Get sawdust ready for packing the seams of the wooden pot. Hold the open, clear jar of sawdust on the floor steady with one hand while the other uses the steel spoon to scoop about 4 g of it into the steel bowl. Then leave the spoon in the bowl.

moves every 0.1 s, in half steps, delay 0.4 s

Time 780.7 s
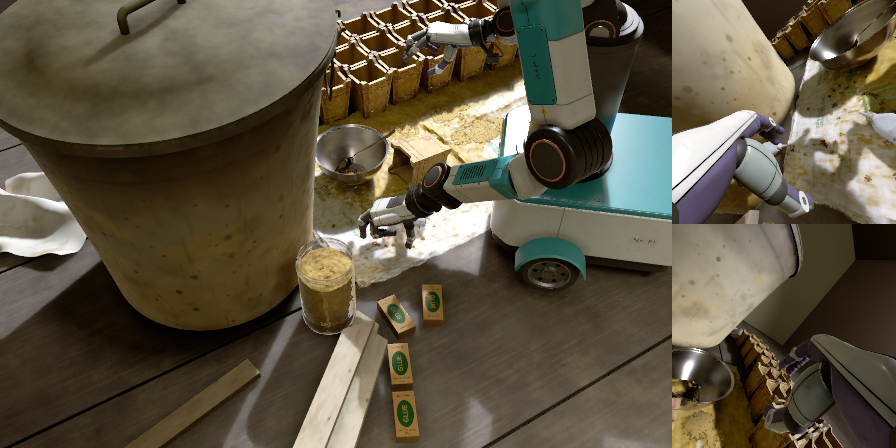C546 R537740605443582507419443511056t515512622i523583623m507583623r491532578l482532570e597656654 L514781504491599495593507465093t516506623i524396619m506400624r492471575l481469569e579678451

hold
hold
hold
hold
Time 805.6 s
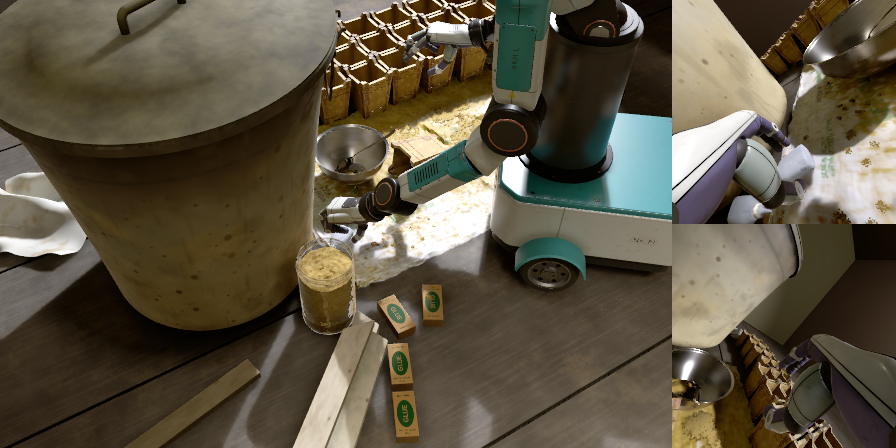C546 R537740605443582507419443511056t515512622i523583623m507583623r491532578l482532570e597656654 L489794521482598503587517454050t517486623i523421623m507421623r492469578l482468570e567690484

L539506479493500482500e488490467
L527514486495500488500e489496487
L511520491
L504522498498500498500
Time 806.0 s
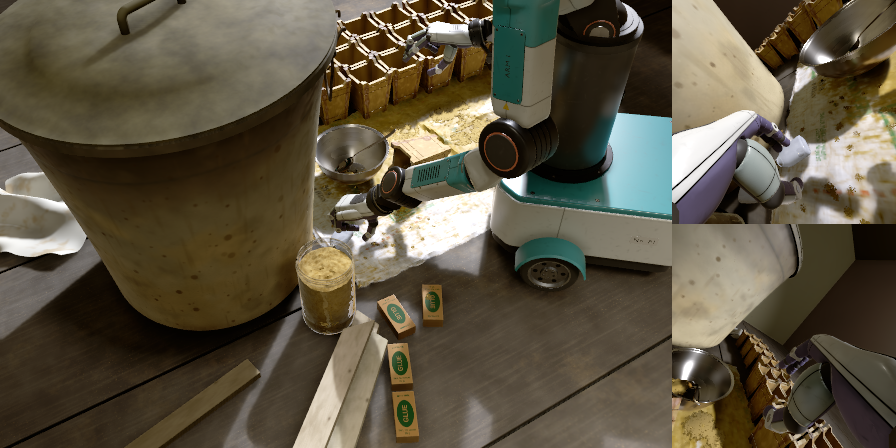C546 R537740605443582507419443511056t515512622i523583623m507583623r491532578l482532570e597656654 L497791517493600497589505454047t515483622i523421623m507421623r492469578l482468570e564687466

L500524500
L498522502
L494516504500498500500
L490506507500494500500
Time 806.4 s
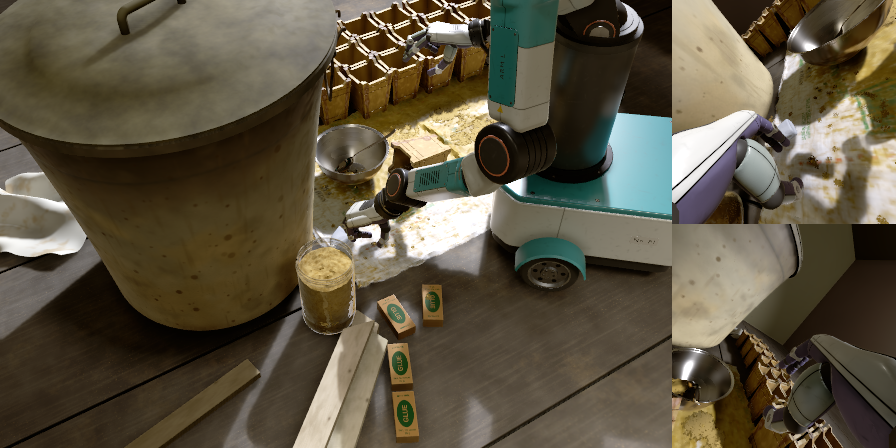C546 R537740605443582507419443511056t515512622i523583623m507583623r491532578l482532570e597656655 L504794513502600493589495454047t515483622i523421623m507421623r492469578l482468570e562686463

L488502507500494500500
L489500509500494500500
L487500509500494500500
L487498509500494500500
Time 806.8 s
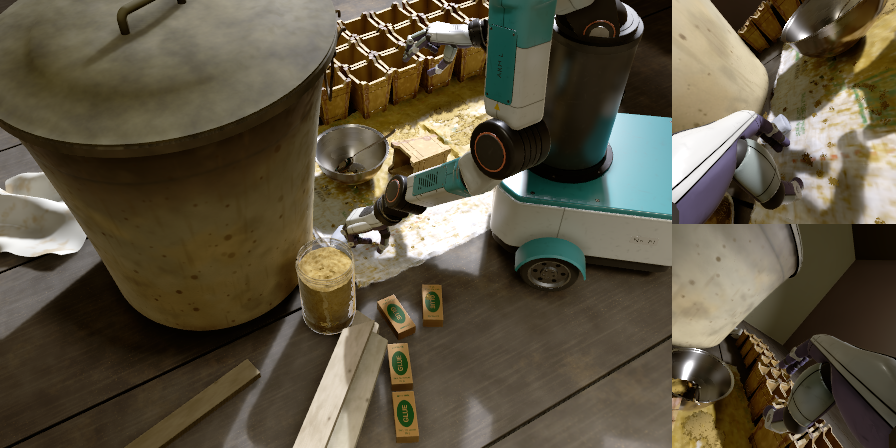C546 R537740605443582507419443511056t515512622i523583623m507583623r491532578l482532570e597656655 L503798514502600492589495455047t515483622i523421623m507421623r492469578l482468570e561688468

L489498509500492500500
L488500507500492500500
L486500507500494500500
L488498507500494500500
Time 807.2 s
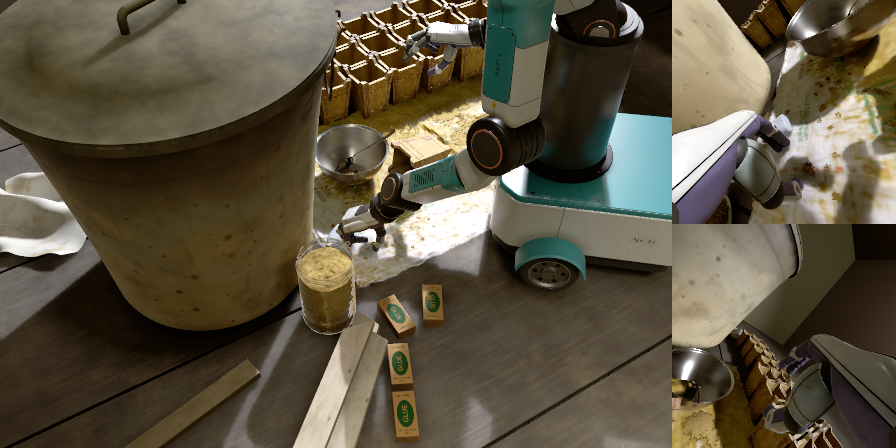C546 R537740605443582507419443511056t515512622i523583623m507583623r491532578l482532570e597656655 L501799516503600492591494459047t515483622i523421623m507421623r492469578l482468570e560688471

L494498506
L498500502
hold
hold
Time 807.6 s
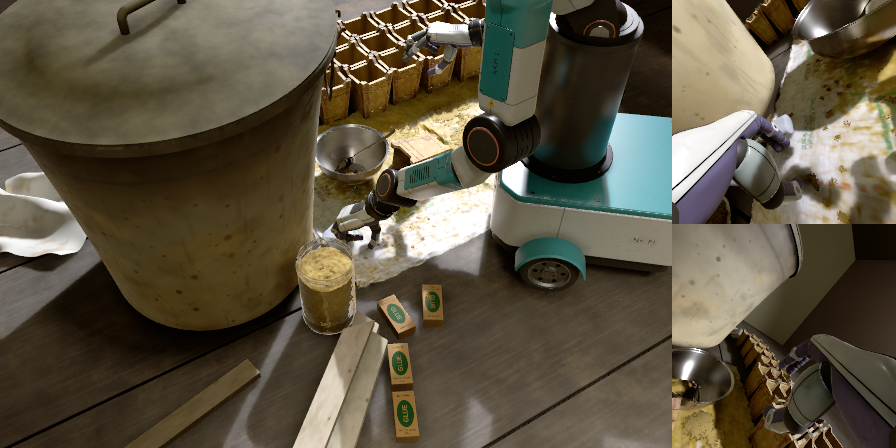C546 R537740605443582507419443511056t515512622i523583623m507583623r491532578l482532570e597656655 L498799517503600493593494464047t515483622i523421623m507421623r492469578l482468570e559689473

hold
hold
hold
L512498505496500502500
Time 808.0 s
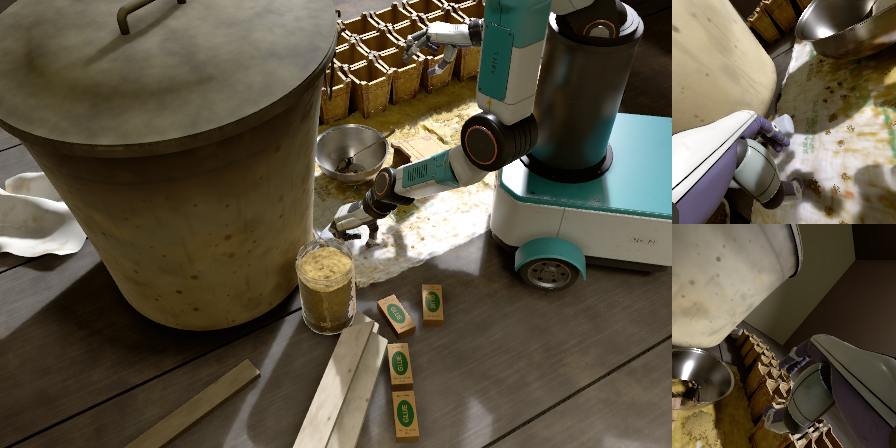C546 R537740605443582507419443511056t515512622i523583623m507583623r491532578l482532570e597656655 L497799518503600493594494466047t515483622i523421623m507421623r492469578l482468570e558689474

L523496512492500505500
L523496518492500503500e532502522
L517498519
L509498519
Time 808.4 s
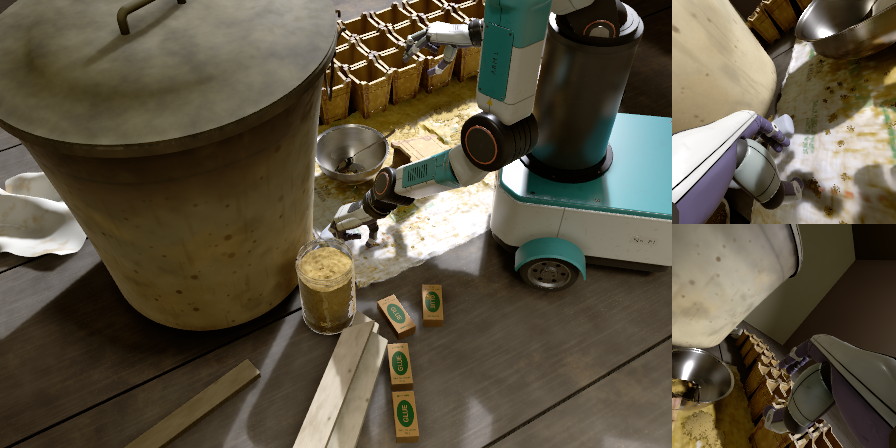C546 R537740605443582507419443511056t515512622i523583623m507583623r491532578l482532570e597656655 L497799518503600493594494466047t515483622i523421623m507421623r492469578l482468570e558689474

L501500518
L495500514
L491500509
L489500509
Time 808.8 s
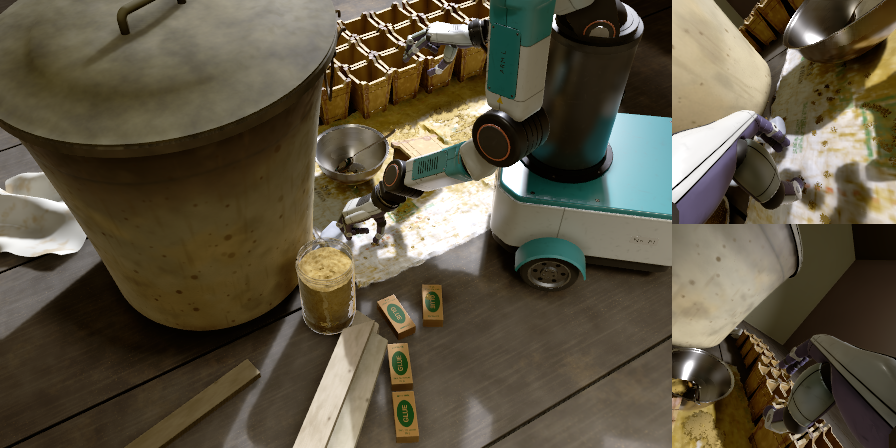C546 R537740605443582507419443511056t515512622i523583623m507583623r491532578l482532570e597656655 L501798521502599488594494466047t515483622i523421623m507421623r492469578l482468570e564690478

L487498509
L488498507
L490500507
L501500514
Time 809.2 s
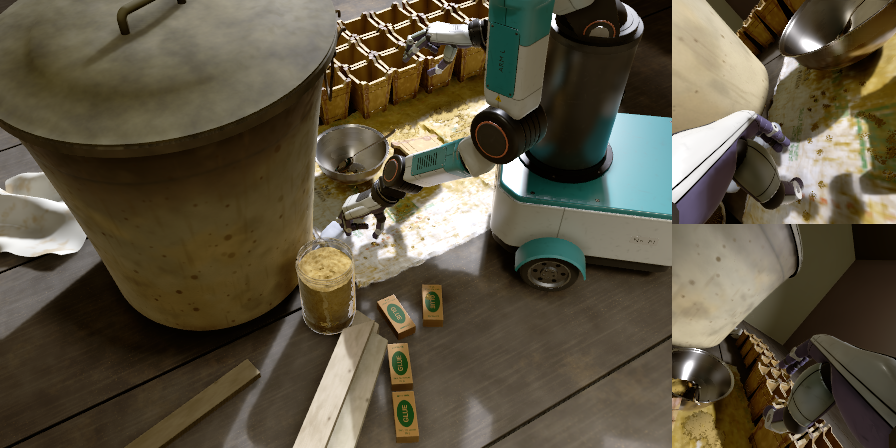C546 R537740605443582507419443511056t515512622i523583623m507583623r491532578l482532570e597656655 L501798524502599488594494466047t515483622i523421623m507421623r492469578l482468570e563690481

L511498519
L512500525
L502500532
L488498529
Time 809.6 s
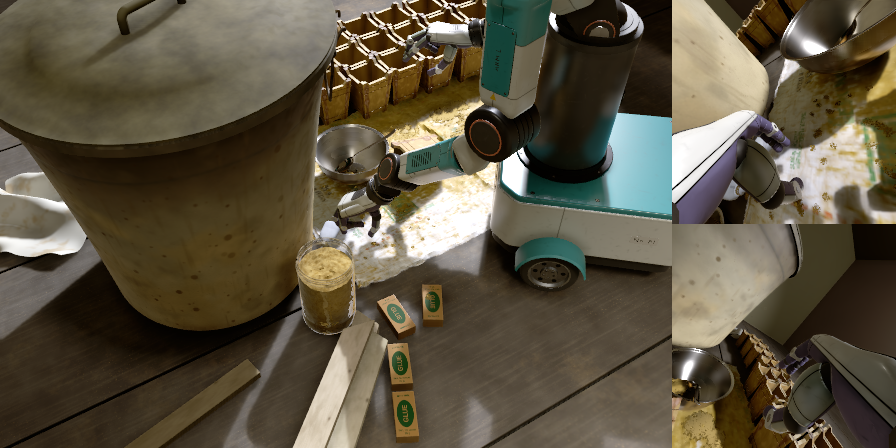C546 R537740605443582507419443511056t515512622i523583623m507583623r491532578l482532570e597656655 L498798526502599488594494466047t515483622i523421623m507421623r492469578l482468570e560691482

L477498520
L473500514
L475498510
L486498505
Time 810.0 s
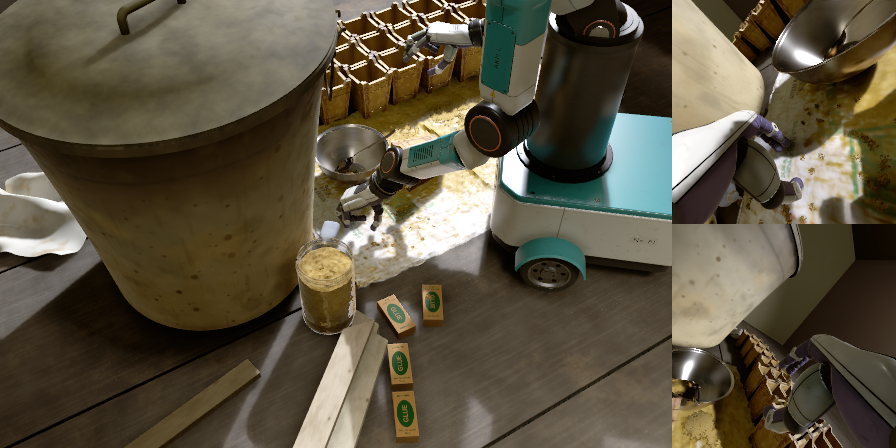C546 R537740605443582507419443511056t515512622i523583623m507583623r491532578l482532570e597656655 L500799532502599488594494466047t515483622i523421623m507421623r492469578l482468570e561691486

hold
L500500500
hold
L500500498
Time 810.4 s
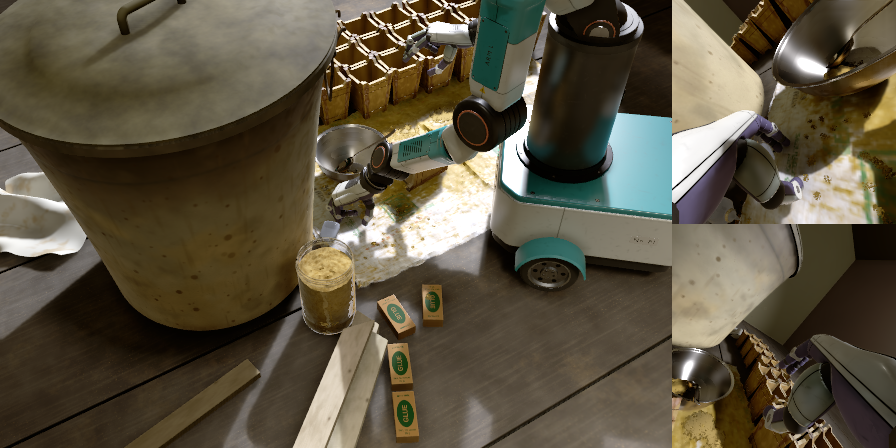C546 R537740605443582507419443511056t515512622i523583623m507583623r491532578l482532570e597656655 L495798535502599488594494466047t515483622i523421623m507421623r492469578l482468570e556691490

L497500492
L493500486
L493498486
L495498484
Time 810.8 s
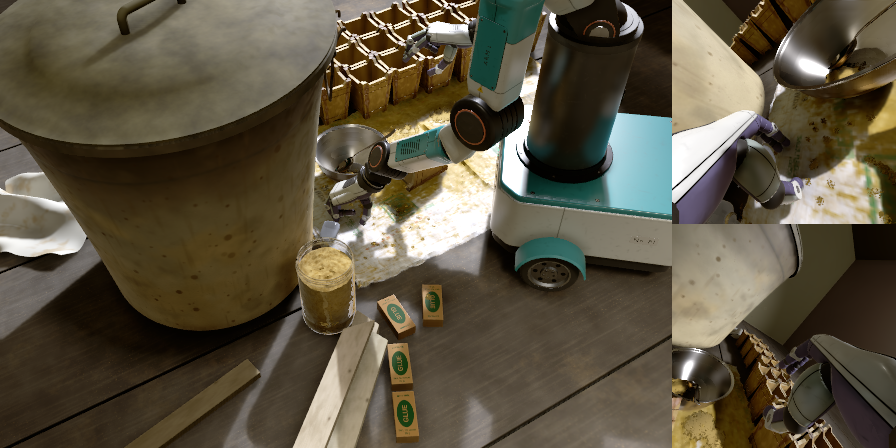C546 R537740605443582507419443511056t515512622i523583623m507583623r491532578l482532570e597656655 L494798535502599488594494466047t515483622i523421623m507421623r492469578l482468570e556691490

L497500484
L497500484
L497498484
L497498484
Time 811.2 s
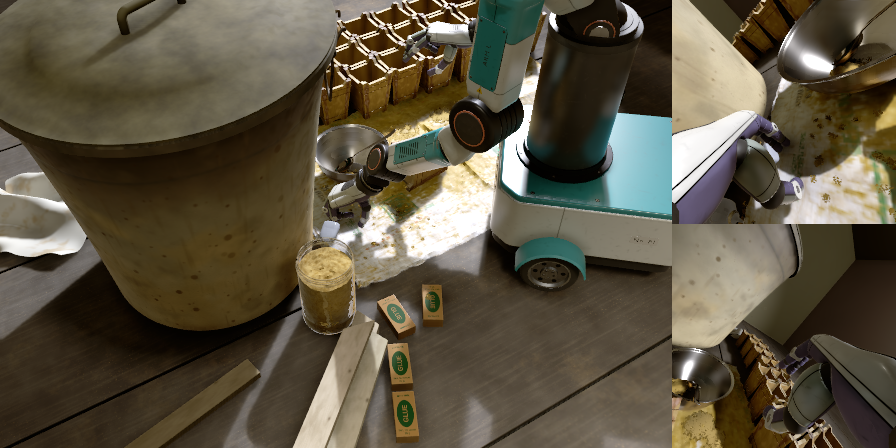C546 R537740605443582507419443511056t515512622i523583623m507583623r491532578l482532570e597656655 L493798533502599488594494466047t515483622i523421623m507421623r492469578l482468570e555691489

L497498484
L497500482
L497500482
L497500484
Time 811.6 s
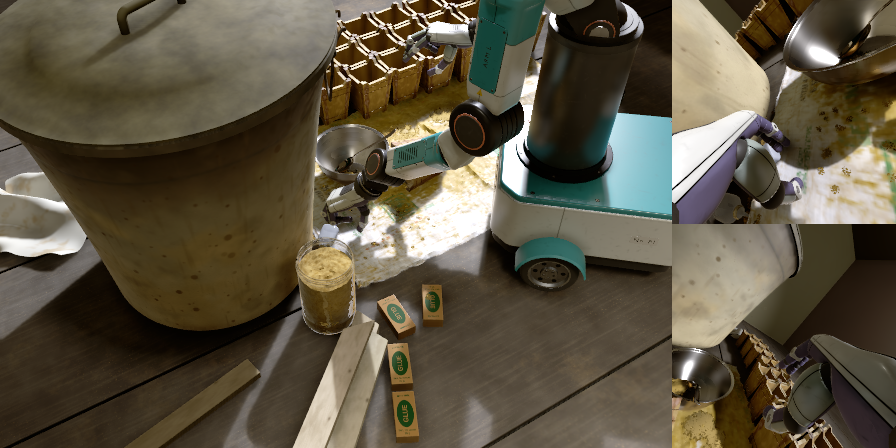C546 R537740605443582507419443511056t515512622i523583623m507583623r491532578l482532570e597656655 L492798530502599488594494466047t515483622i523421623m507421623r492469578l482468570e555691486

L497498484
L497496486
L502488496
L506476504500502502500
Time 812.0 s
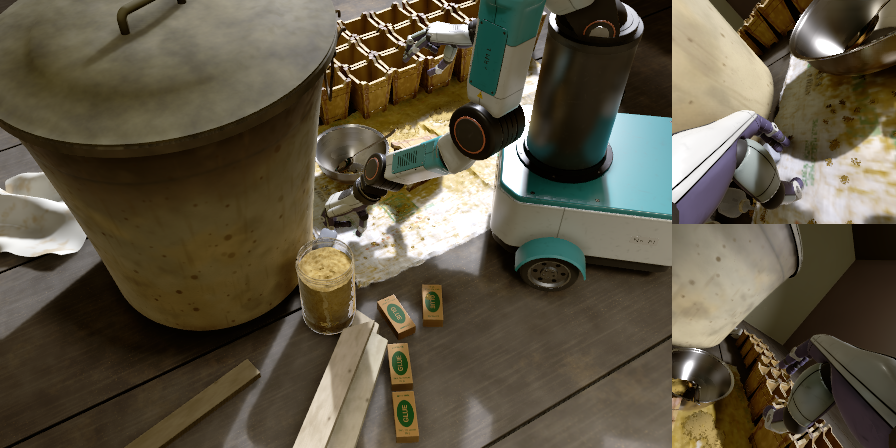C546 R537740605443582507419443511056t515512622i523583623m507583623r491532578l482532570e597656655 L491798526502599488594494466047t515483622i523421623m507421623r492469578l482468570e554691483

L518470501498508502500e526496470
L532468496498516502500e531492454
L545466491500526504500e530484436
L555464484500532504500e527478426
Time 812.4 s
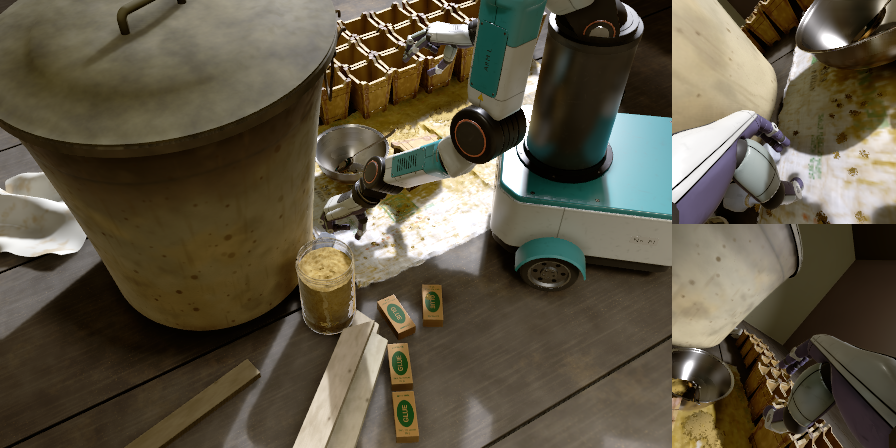C546 R537740605443582507419443511056t515512622i523583623m507583623r491532578l482532570e597656655 L491797523502599488594494466047t515483622i523421623m507421623r492469578l482468570e555690480

L559462482500532504500
L559464482500532504500
L555466484502532502500
L547470485500528502500
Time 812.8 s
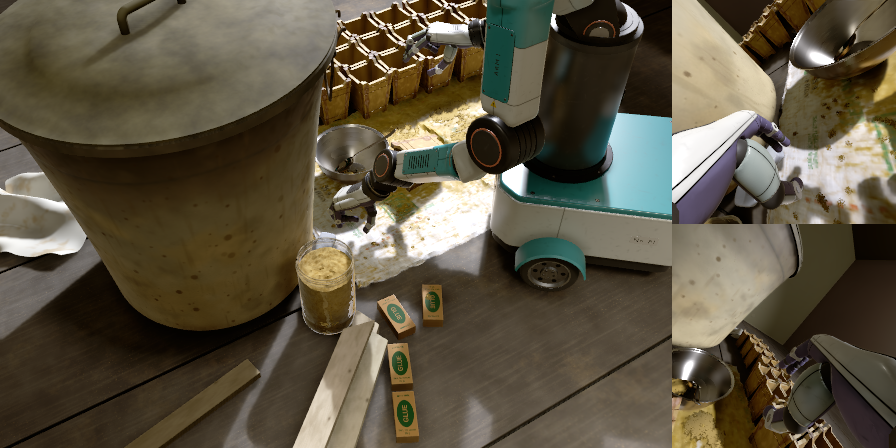C546 R537740605443582507419443511056t515512622i523583623m507583623r491532578l482532570e597656655 L497790523498599487589496455047t515483622i523421623m507421623r492469578l482468570e561688470

L535478487500520502500
L524486492500512502500
L512494497500506500500
hold
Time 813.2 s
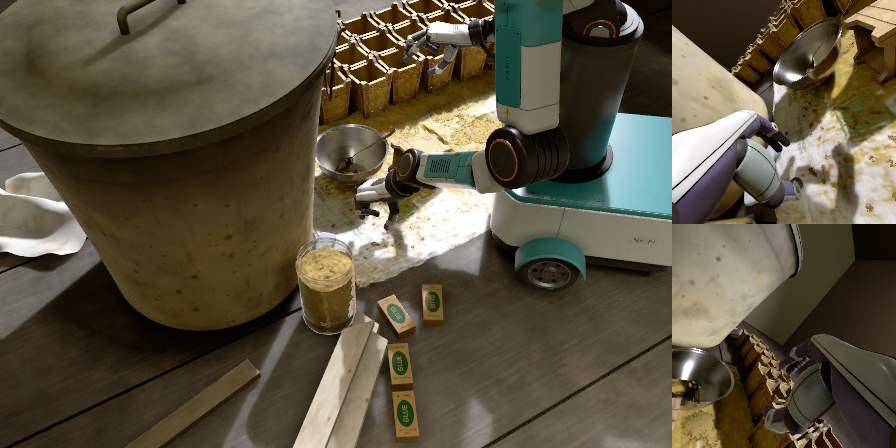C546 R537740605443582507419443511056t515512622i523583623m507583623r491532578l482532570e597656654 L509783519493599488577498437047t515483622i523421623m507421623r492469578l482468570e565682454

hold
hold
hold
hold
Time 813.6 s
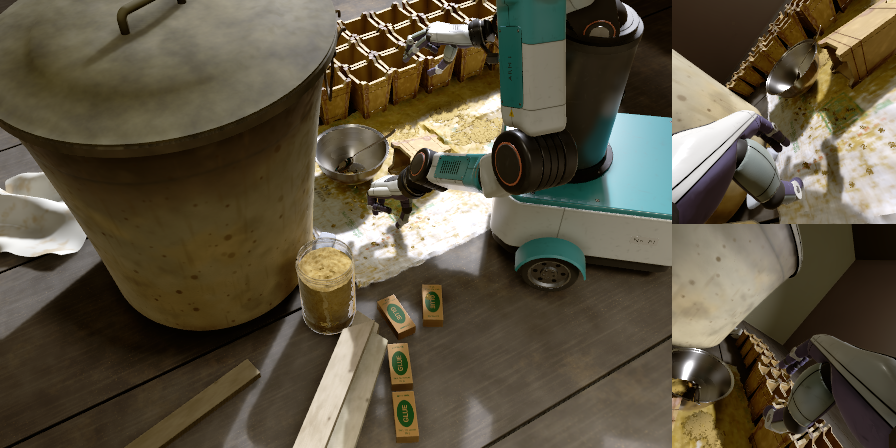C546 R537740605443582507419443511056t515512622i523583623m507583623r491532578l482532570e597656654 L516779517490599490568499427047t515483622i523421623m507421623r492469578l482468570e565679448

L507502483500508502500t500505500i500496500m500496500
L514504469498516506500t500508500i500492500m500492500
L521506456498520506500t500511500i500490500m500490500e498480468
L525508452498524506500t500511500i500489499m500489500e496478466
L526510446496526506500t500511500i500490498m499489500
L526510448496526506500t500511500i500490498m499489500
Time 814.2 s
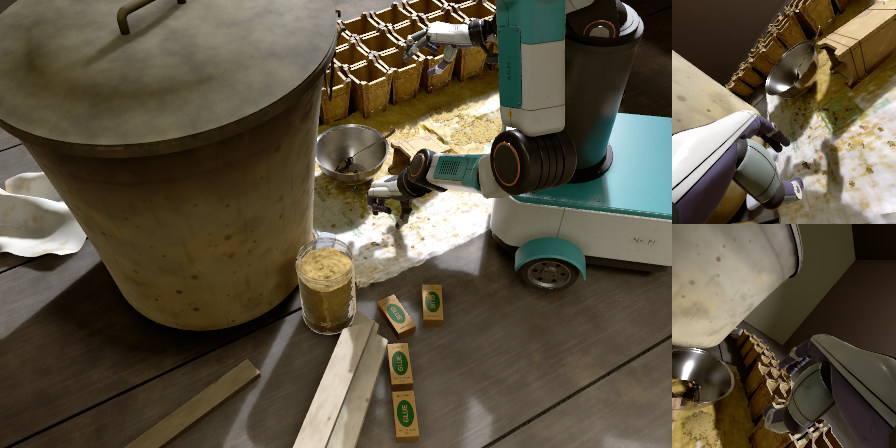C546 R537740605443582507419443511056t515512622i523583623m507583623r491532578l482532570e597656654 L516779516489599490566500425049t515484622i524421623m507420623r492469578l482468570e565678447

L524510448498524506500t500511500i500490497m500489500
L524508448499524508500t500509500i500492498m500492500
L524508448497526508500
L524510448496526506500
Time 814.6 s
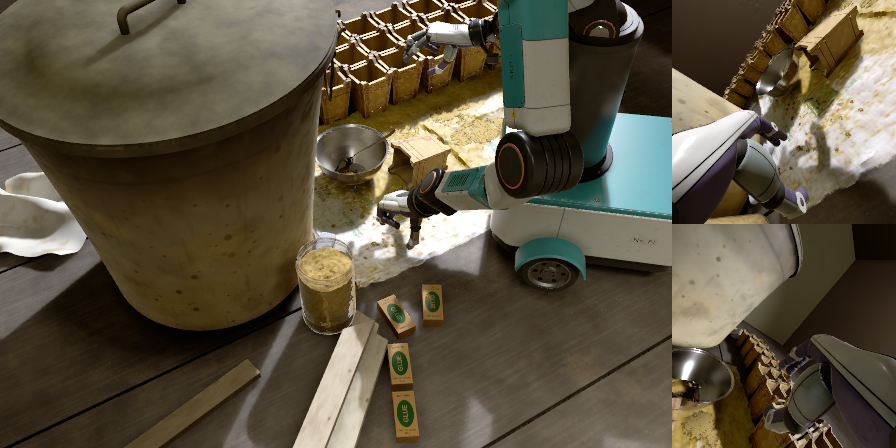C546 R537740605443582507419443511056t515512622i523583623m507583623r491532578l482532570e597656655 L521781506483598491552501415076t515498622i524407622m507407623r492469578l482468570e565673440

L524510446498524506500
L526510446498524506500e534494506
L526510448497524508500e520494501
L522508448497524508500e514494501
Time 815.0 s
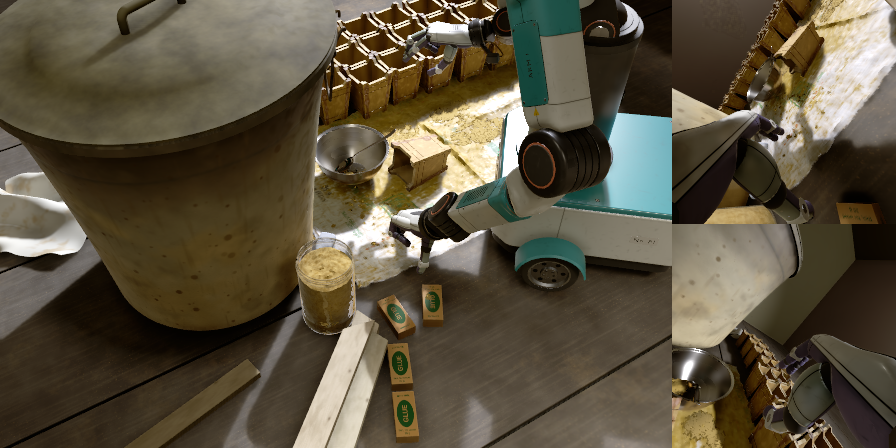C546 R537740605443582507419443511056t515512622i523583623m507583623r491532578l482532570e597656655 L526783494475597493534502406093t515509622i524397619m506396623r492469578l482468570e574670438

L525508450496524506500
L523508452496524506500
L517508463498518504500
L510504473498512502500
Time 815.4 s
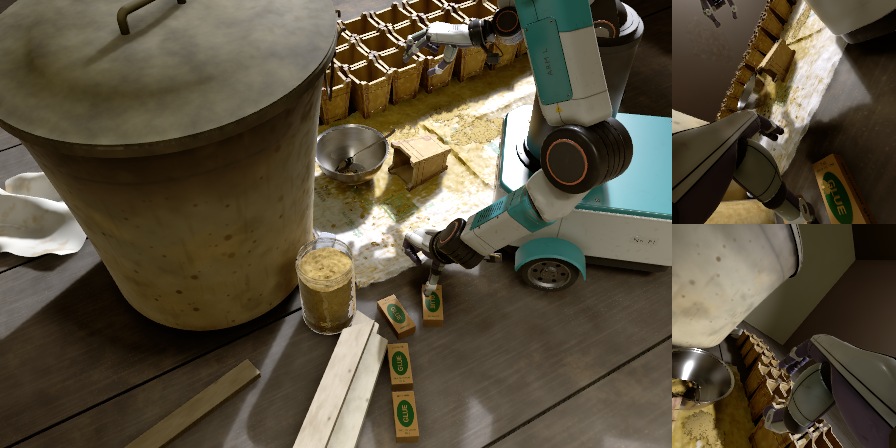C546 R537740605443582507419443511056t515512622i523583623m507583623r491532578l482532570e597656655 L531785482469595496516501401093t515510622i524396619m506395623r492469578l482468570e581669439

L505502488498506502500
L502500496
hold
hold
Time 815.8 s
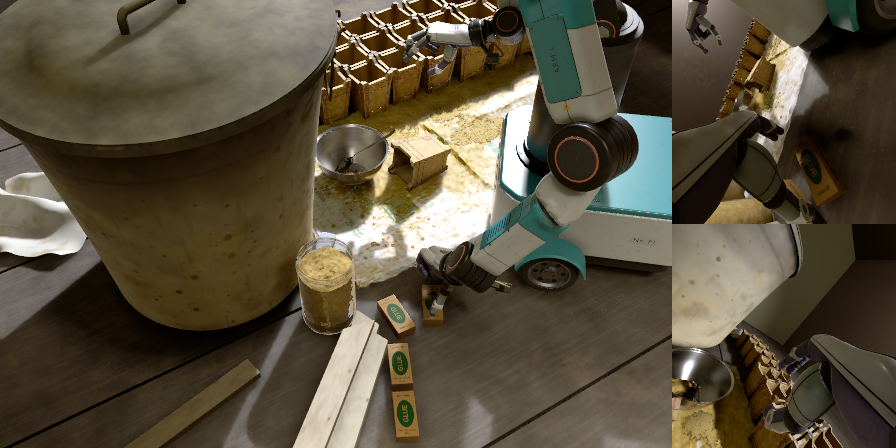C546 R537740605443582507419443511056t515512622i523583623m507583623r491532578l482532570e597656654 L536787473465594500499500400093t515510622i524396619m506395623r492469578l482468570e583669440

L502514500
L504528502500502500500
L502532504
L502530502
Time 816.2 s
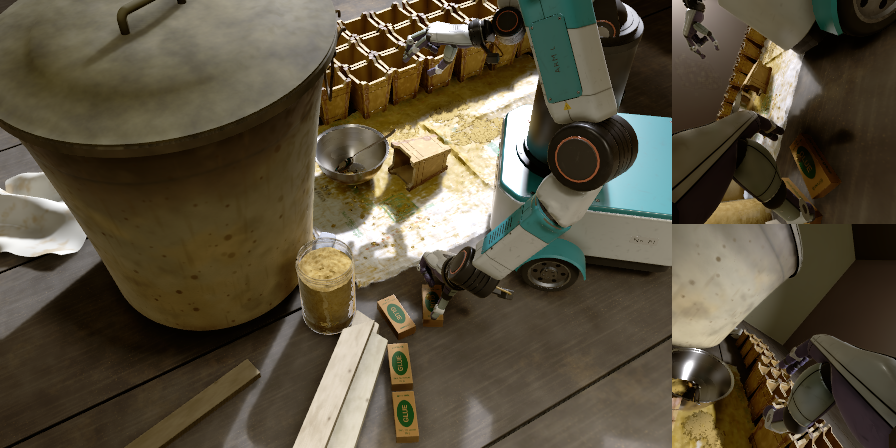C546 R537740605443582507419443511056t515512622i523583623m507583623r491532578l482532570e597656654 L537787471464593501496499400093t515510622i524396619m506395623r492469578l482468570e583669440

L500526500
L500522500
L500520500
L500516500e494518527
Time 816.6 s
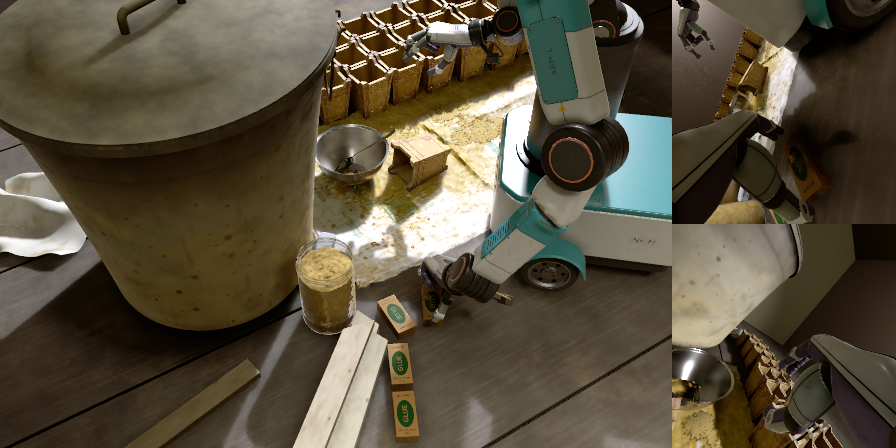C546 R537740605443582507419443511056t515512622i523583623m507583623r491532578l482532570e597656654 L537792471464593501495499400093t515510622i524396619m506395623r492469578l482468570e581673444

L502510500e502512522
Le501506508
hold
hold
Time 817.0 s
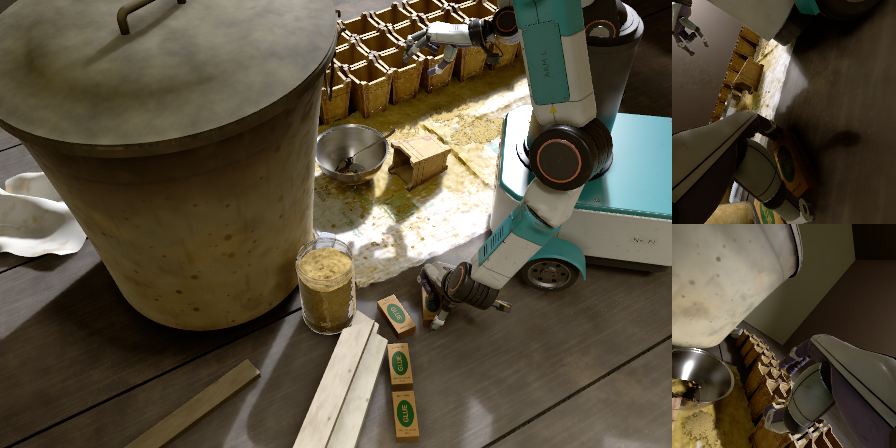C546 R537740605443582507419443511056t515512622i523583623m507583623r491532578l482532570e597656654 L537797471464593501495499400093t515510622i524396619m506395623r492469578l482468570e579677449

Lt500496500i500503501m500503500
Lt500492500i500506502m500507500
Lt500495500i500509503m500509500
Lt500501500i500499500m500504500
Lt500501500m500504500
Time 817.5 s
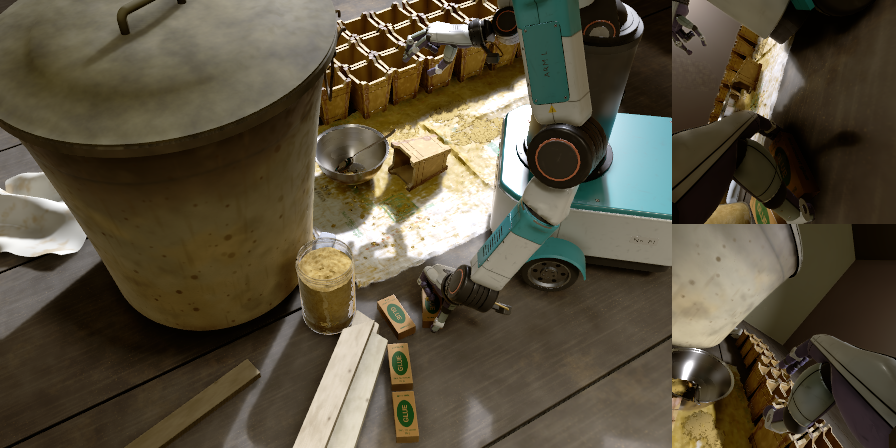C546 R537740605443582507419443511056t515512622i523583623m507583623r491532578l482532570e597656654 L537799471464593501495499400093t515510622i524396619m506395623r492469578l482468570e579678452

Lt500493501i500501500m500501500r499500499l501500500
Lt500489501i500505501m500502500r500501496l501500497
Lm500502500l502501496
Lm500504500r500501496
Lr500501496l502500496
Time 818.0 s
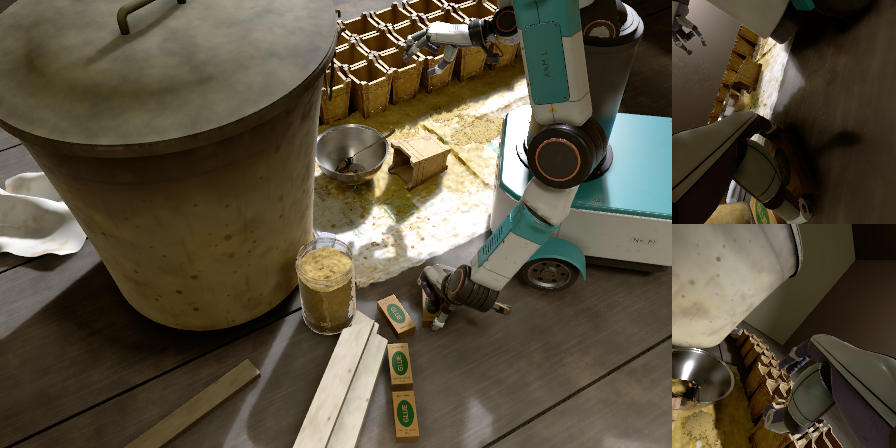C546 R537740605443582507419443511056t515512622i523583623m507583623r491532578l482532570e597656654 L537799471464593501495499400092t515508622i524398620m506403623r492469578l482468570e579678452

Lr500501496l501501496
Lr500501496l501501496
Lr500501496l501500497
hold
Lr500500497l500499498
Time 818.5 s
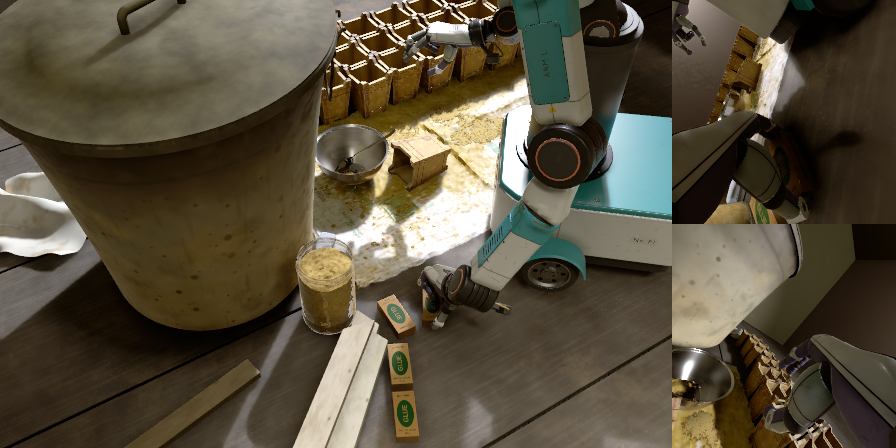C546 R537740605443582507419443511056t515512622i523583623m507583623r491532578l482532570e597656654 L537799471464593501495499400088t515505622i524400620m506403623r492471573l483469564e579678452

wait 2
L498484502r500500497
L498466502500498500500
L498458502500496500500
L494460504500496500500
L481466513502492500500
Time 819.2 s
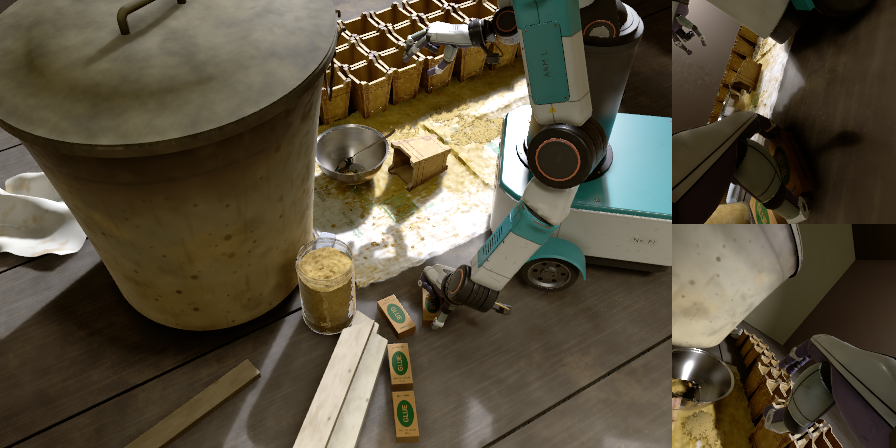C546 R537740605443582507419443511056t515512622i523583623m507583623r491532578l482532570e597656654 L537799471464593501495499400088t515505622i524400620m506403623r492471568l483469559e579678452

L463474521500488502500
L450486526500484502500
L442494528500482502500
L440500530500482502500
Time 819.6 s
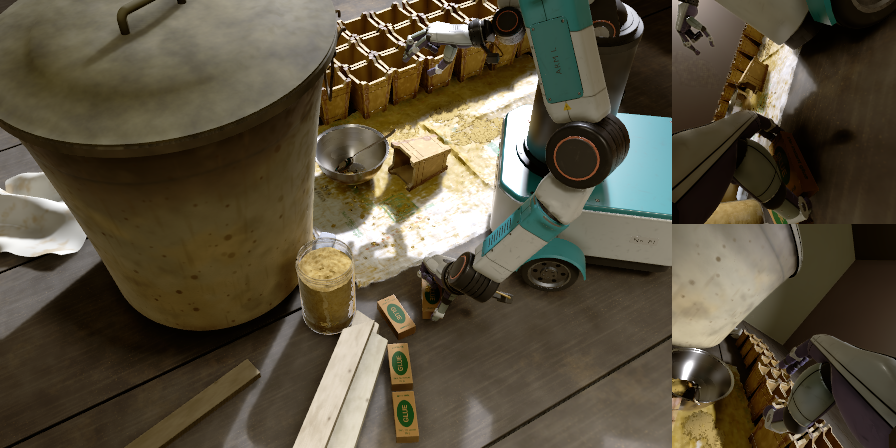C546 R537740605443582507419443511056t515512622i523583623m507583623r491532578l482532570e597656654 L537792472464593500497499400088t515505622i524400620m506403623r492471566l483469559e584673445

L440500530500480502500e470514506
L438500530500480500500e466514504
L438500529500482500500e464514507
L440500528500482502500e463514509
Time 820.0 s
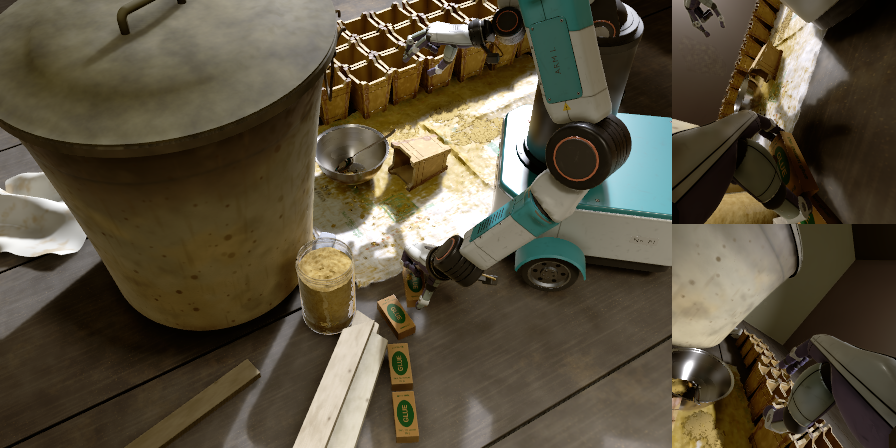C546 R537740605443582507419443511056t515512622i523583623m507583623r491532578l482532570e597656654 L526787477464593496509499400088t515505622i524400620m506403623r492471566l483469559e583673445

L442502526500482502500
L453512519500488500500
L467522510500492500500
L480526501
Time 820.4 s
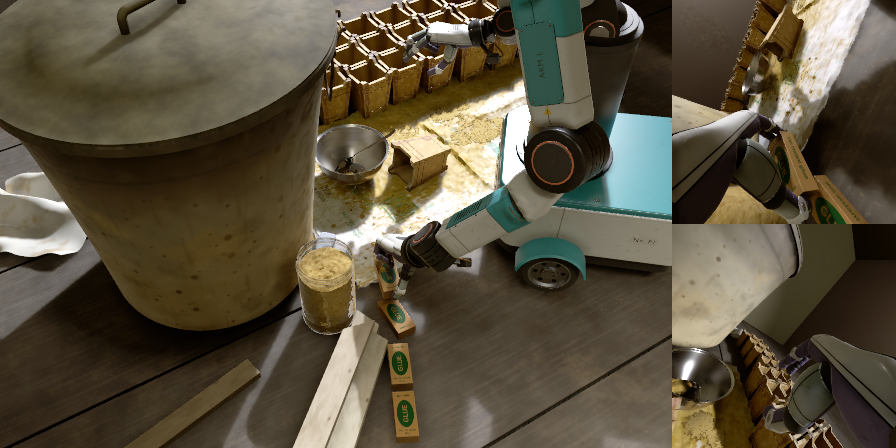C546 R537740605443582507419443511056t515512622i523583623m507583623r491532578l482532570e597656654 L513788484464593491523499403088t515505622i524400620m506403623r492471566l483469559e576676446

L488528499
L492528497
L492526499
L496520498
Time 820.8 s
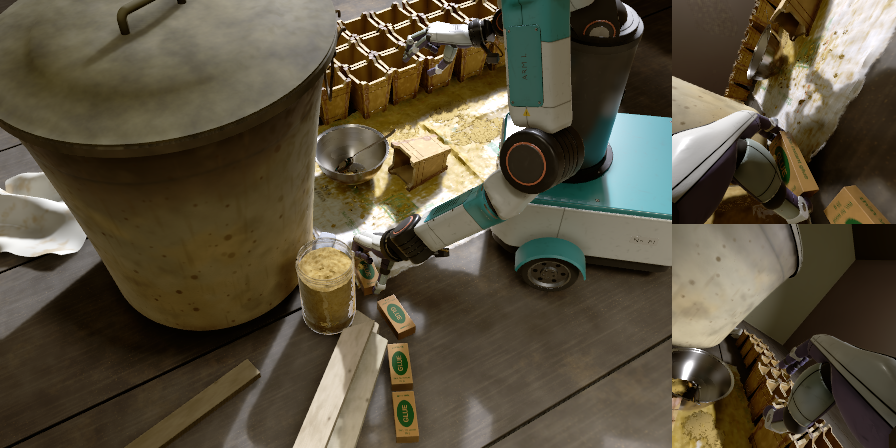C546 R537740605443582507419443511056t515512622i523583623m507583623r491532578l482532570e597656654 L503790487465593487532499405088t515505622i524400620m506403623r492471566l483469559e569680451

L498514500
hold
hold
hold
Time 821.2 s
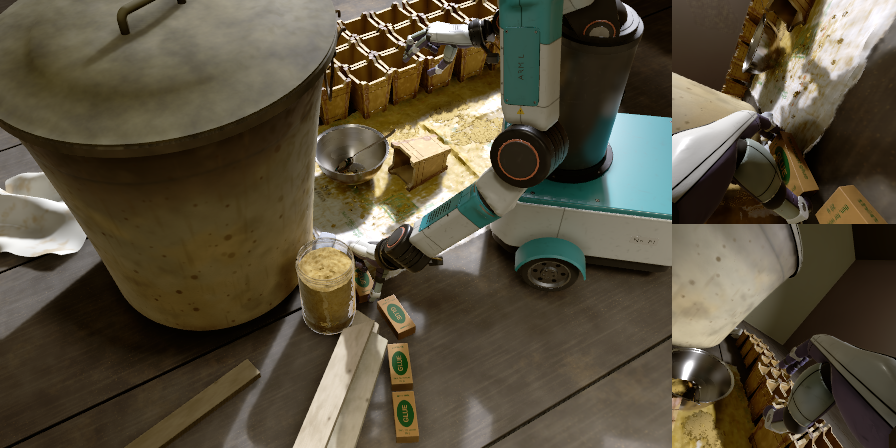C546 R537740605443582507419443511056t515512622i523583623m507583623r491532578l482532570e597656654 L500796487465593487533500406088t515505622i524400620m506403623r492471566l483469559e566684460

hold
hold
hold
Lt500495501i500502501
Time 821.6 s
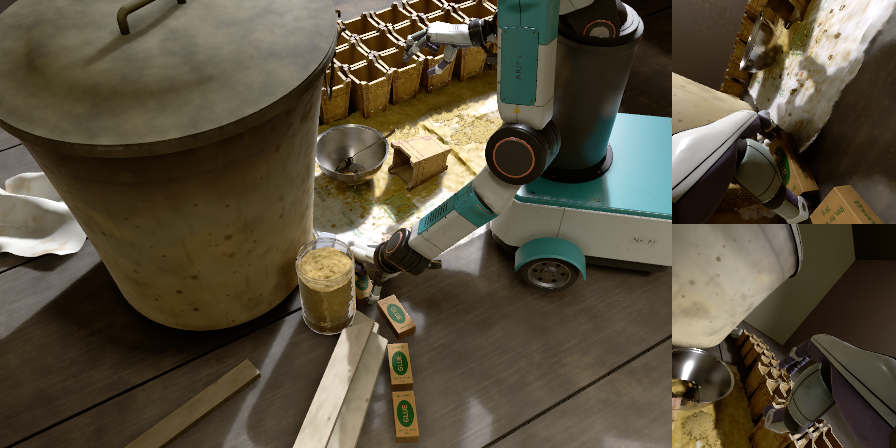C546 R537740605443582507419443511056t515512622i523583623m507583623r491532578l482532570e597656654 L500798487465593487533500406088t515505622i524400620m506403623r492471566l483469559e565685462

Lt500498500i500501500m500501500r500500499
Lt500501500i500501500m500499500r500499500
Li500499500r499500500
Lt500501500m500499500r500500499
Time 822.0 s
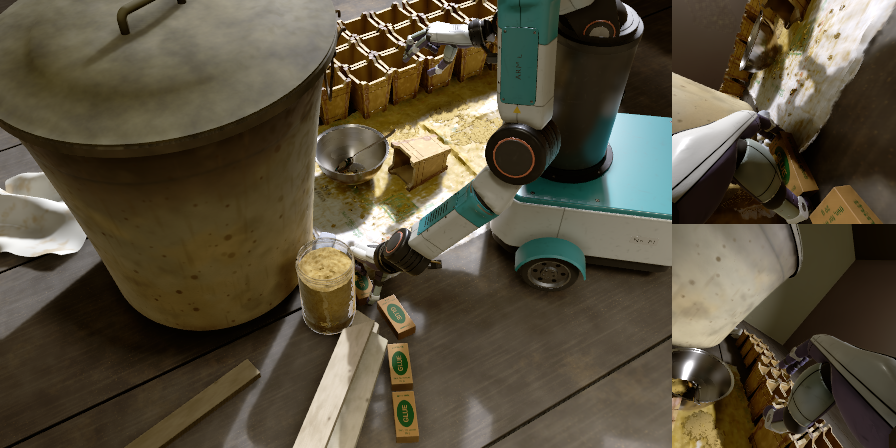C546 R537740605443582507419443511056t515512622i523583623m507583623r491532578l482532570e597656654 L500798487465593487533499406088t515505622i524400620m506403623r492471566l483469559e565685462

L500500500t500501500i500499500m500499500r500500499
Lt500503500i500498499m500497500
Lt500504500i500498499m500494500r500500503l500500502
Lr499498505l500501505
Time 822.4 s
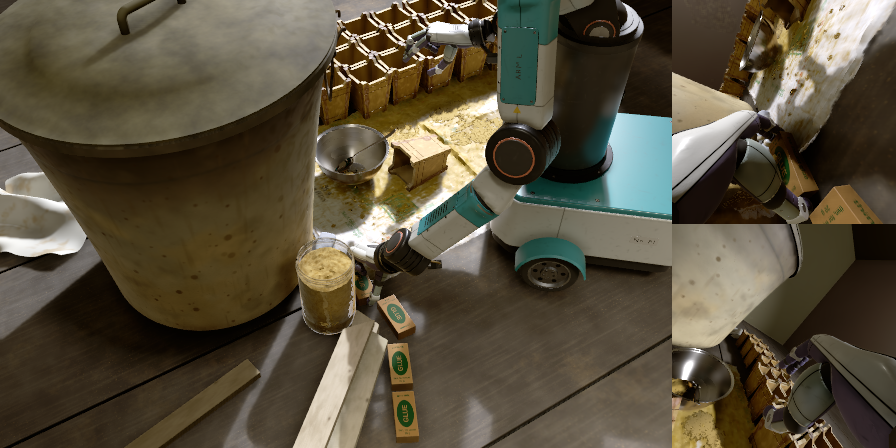C546 R537740605443582507419443511056t515512622i523583623m507583623r491532578l482532570e597656654 L500799487465593487533499406091t515506622i524398619m506402623r492471567l483469559e565685462

Lt500501500m500498500r499499506l500500505
Li500501500r499498505l500500506
Li500502501r500499503l500500505
Lr500499503l500500504
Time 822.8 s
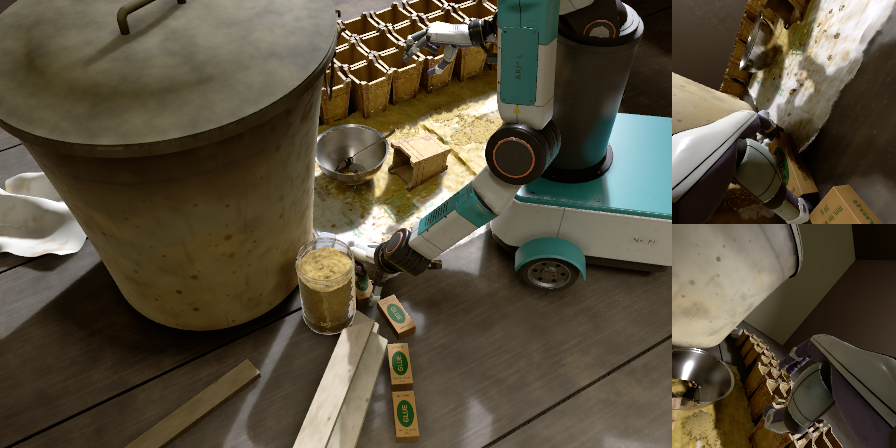C546 R537740605443582507419443511056t515512622i523583623m507583623r491532578l482532570e597656654 L500799487465593487533499406093t515509622i524395619m506398623r492471567l483469559e565685462

Lt500499500r500499502
Lr500500502l500499502
Lr500500502l500499502
hold
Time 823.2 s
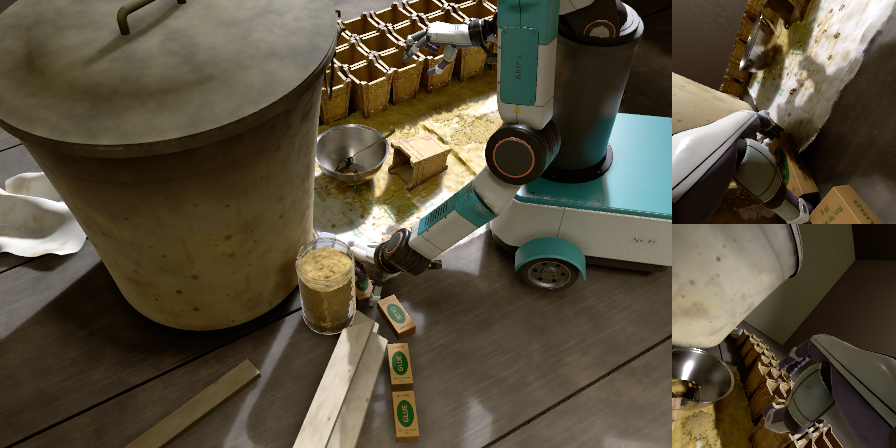C546 R537740605443582507419443511056t515512622i523583623m507583623r491532578l482532570e597656654 L500799487465593487533499406093t515510622i524396619m506396623r491469575l482469566e565685462

L500496500l500499502
L500484500
L500472500
L500464498
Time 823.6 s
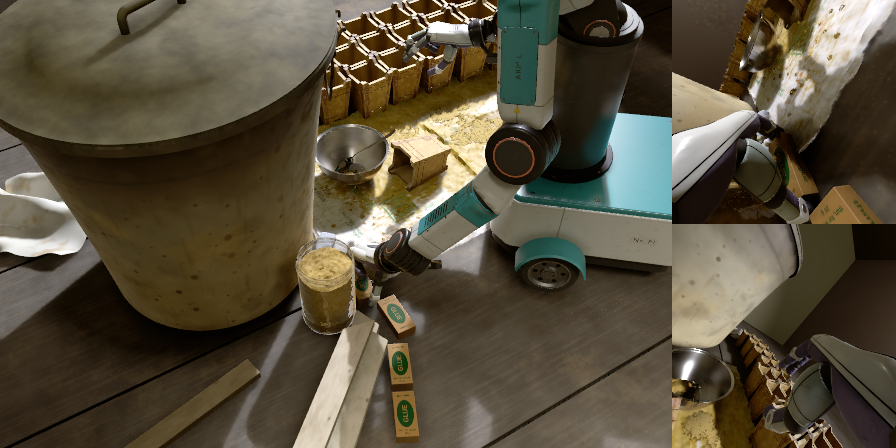C546 R537740605443582507419443511056t515512622i523583623m507583623r491532578l482532570e597656654 L500799487465593487533499406093t515509622i524397619m506396623r491469578l482469569e565685462

L502458500
L512450501502494498500e499460424
L523440506502486498500
L533432508504482498500e449428397
